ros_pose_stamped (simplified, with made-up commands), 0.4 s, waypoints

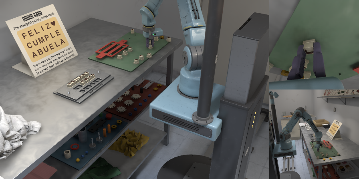R 450 -230 880, 0 1 -100, 61 79 1, 17. Base. Camera -457 1304 1739, 46 -70 -55, -84 -54 -1
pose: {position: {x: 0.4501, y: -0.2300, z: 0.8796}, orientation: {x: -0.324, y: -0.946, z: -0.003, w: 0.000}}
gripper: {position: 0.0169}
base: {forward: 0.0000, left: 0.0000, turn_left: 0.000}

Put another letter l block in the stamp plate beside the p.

pose: {position: {x: 0.4506, y: -0.2274, z: 0.9068}, orientation: {x: -0.326, y: -0.945, z: -0.003, w: 0.000}}
gripper: {position: 0.0100}
